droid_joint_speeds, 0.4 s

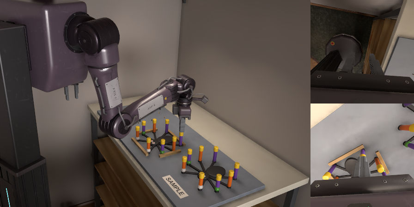R joints 4 4 7 98 17 -103 26, 462 -313 99, 1 -1 -100, -77 -64 -1, 0. L joints -19 13 -8 128 29 -109 53, 331 242 137, 0 0 -100, 93 -36 0, 34. Torso joints 842. Base. Camera -590 -898 745, 75 52 -40, 59 -81 4

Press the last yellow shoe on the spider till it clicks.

[0.01, 0.01, 0.00, 0.08, 0.00, -0.09, 0.00, 0.69, 0.00, 0.00, 0.00, 0.00, 0.00, 0.00, 0.00, 0.69, -0.001, 0.000, 0.000, 0.000]
